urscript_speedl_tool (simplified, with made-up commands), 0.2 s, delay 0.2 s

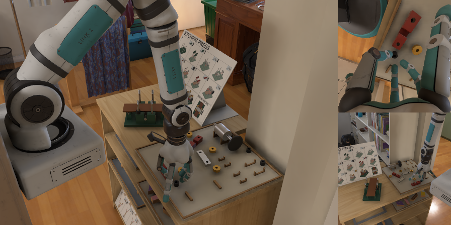R 19 791 819, 0 100 0, 100 0 3, 27, tips 0 -22 147, 109 -35 133, 13 17 147, -13 17 147, -113 -37 129. Base. Camera 842, 0 55 83, 100 1 0

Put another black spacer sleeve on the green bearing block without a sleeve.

speedl(in_tool([0.001, -0.002, 0.030, 0.00, 0.00, 0.00]), a=5)
rq_move(211)
set_thumb([0.000, 0.000, 0.000])
set_index([0.000, 0.000, 0.000])
set_middle([0.000, 0.000, 0.000])
set_ring([0.000, 0.000, 0.000])
set_little([0.000, 0.000, 0.000])
set_base([0.000, 0.000, 0.00])
